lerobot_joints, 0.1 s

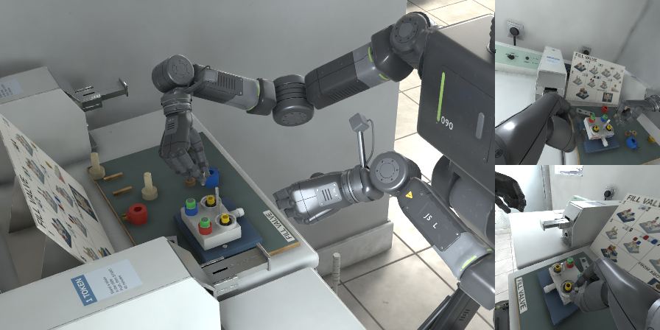R joints 43 35 -5 77 79 -101 -16, 492 -290 115, -32 38 -87, 77 64 -1, 0, tips 15 38 124, 16 56 126, 6 44 68, -10 41 60, -21 40 54. L joints 68 37 -69 127 36 -60 116, 430 -43 214, 7 -81 -58, -100 -8 0, 6, tips 15 -31 124, 15 -63 126, 6 -43 74, -10 -40 66, -21 -39 59. Torso joints 374. Base. Camera 1008 991 1141, -35 -73 -59, -89 46 -3
{"right_j1.pos": 43.4, "right_j2.pos": 35.1, "right_j3.pos": -5.3, "right_j4.pos": 76.8, "right_j5.pos": 78.7, "right_j6.pos": -101.5, "right_j7.pos": -16.5, "right_grip.pos": 0, "right_thumb_x.pos": 15.1, "right_thumb_y.pos": 38.0, "right_thumb_z.pos": 124.4, "right_index_x.pos": 16.3, "right_index_y.pos": 56.1, "right_index_z.pos": 125.9, "right_middle_x.pos": 6.0, "right_middle_y.pos": 43.7, "right_middle_z.pos": 67.7, "right_ring_x.pos": -9.8, "right_ring_y.pos": 41.1, "right_ring_z.pos": 60.3, "right_little_x.pos": -21.3, "right_little_y.pos": 40.0, "right_little_z.pos": 54.4, "left_j1.pos": 68.4, "left_j2.pos": 37.1, "left_j3.pos": -69.0, "left_j4.pos": 126.9, "left_j5.pos": 36.3, "left_j6.pos": -59.7, "left_j7.pos": 115.5, "left_grip.pos": 7, "left_thumb_x.pos": 15.1, "left_thumb_y.pos": -31.5, "left_thumb_z.pos": 124.1, "left_index_x.pos": 15.3, "left_index_y.pos": -62.6, "left_index_z.pos": 125.6, "left_middle_x.pos": 5.9, "left_middle_y.pos": -43.3, "left_middle_z.pos": 74.1, "left_ring_x.pos": -10.0, "left_ring_y.pos": -40.0, "left_ring_z.pos": 65.9, "left_little_x.pos": -21.4, "left_little_y.pos": -39.3, "left_little_z.pos": 59.2, "t1.pos": 374.0, "forward.pos": 0.0, "left.pos": 0.0, "turn_left.pos": 0.0}

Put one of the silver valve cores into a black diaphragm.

{"right_j1.pos": 45.2, "right_j2.pos": 32.3, "right_j3.pos": -8.0, "right_j4.pos": 76.5, "right_j5.pos": 78.7, "right_j6.pos": -102.4, "right_j7.pos": -17.2, "right_grip.pos": 0, "right_thumb_x.pos": 15.8, "right_thumb_y.pos": 43.0, "right_thumb_z.pos": 123.1, "right_index_x.pos": 17.1, "right_index_y.pos": 52.0, "right_index_z.pos": 123.9, "right_middle_x.pos": 5.9, "right_middle_y.pos": 43.7, "right_middle_z.pos": 67.5, "right_ring_x.pos": -9.9, "right_ring_y.pos": 41.3, "right_ring_z.pos": 60.2, "right_little_x.pos": -21.0, "right_little_y.pos": 40.0, "right_little_z.pos": 54.3, "left_j1.pos": 68.4, "left_j2.pos": 37.1, "left_j3.pos": -69.0, "left_j4.pos": 126.9, "left_j5.pos": 36.2, "left_j6.pos": -59.7, "left_j7.pos": 115.6, "left_grip.pos": 7, "left_thumb_x.pos": 15.6, "left_thumb_y.pos": -31.5, "left_thumb_z.pos": 124.0, "left_index_x.pos": 15.1, "left_index_y.pos": -62.4, "left_index_z.pos": 124.9, "left_middle_x.pos": 6.2, "left_middle_y.pos": -43.4, "left_middle_z.pos": 73.8, "left_ring_x.pos": -10.0, "left_ring_y.pos": -40.0, "left_ring_z.pos": 65.8, "left_little_x.pos": -21.1, "left_little_y.pos": -39.4, "left_little_z.pos": 59.3, "t1.pos": 374.3, "forward.pos": 0.0, "left.pos": 0.0, "turn_left.pos": 0.0}
